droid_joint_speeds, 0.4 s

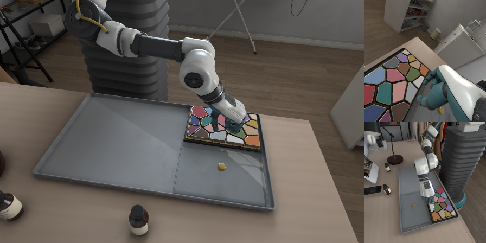R joints 3 40 86 48 -54 -14, 452 -459 78, -1 0 -100, 99 15 -1, 20, tips 15 21 125, 15 70 126, 6 44 74, -10 40 66, -21 39 59. Torso joints 429. Base. Camera 394 -935 544, -11 71 -70, 98 20 5

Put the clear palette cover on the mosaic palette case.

[0.04, -0.03, -0.16, -0.57, 0.10, 0.91, 0.83, 0.000, 0.009, -0.001, 0.000, 0.013, 0.001, 0.000, 0.000, 0.004, 0.000, 0.000, 0.005, 0.000, 0.000, 0.000, 0.000, 0.000, 0.000, 0.000]
